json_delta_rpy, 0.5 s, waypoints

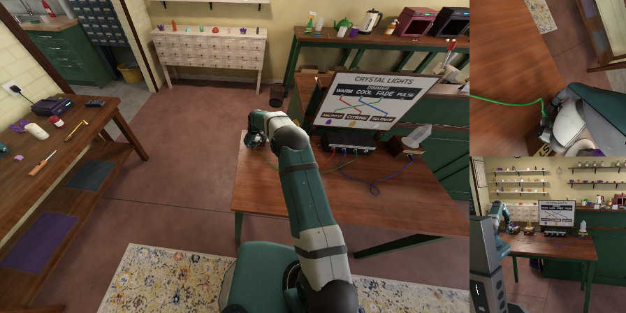R 687 234 854, 39 -49 -78, -19 79 -59, 2, tips 19 34 106, 19 57 108, 7 45 63. Base. Camera 13 192 1577, 60 16 -78, 25 -97 0

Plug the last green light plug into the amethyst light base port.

{"arm": {"position": {"x": 7.4, "y": 0.1, "z": 0.4}, "grip": 0.00, "thumb": {"thumb_x": 1.1, "thumb_y": 17.0, "thumb_z": -9.5}, "index": {"index_x": 3.0, "index_y": -16.0, "index_z": -10.0}, "middle": {"middle_x": -0.4, "middle_y": 0.0, "middle_z": -0.7}}, "base": {"forward": 0.3, "left": 0.0, "turn_left": 0.0}}
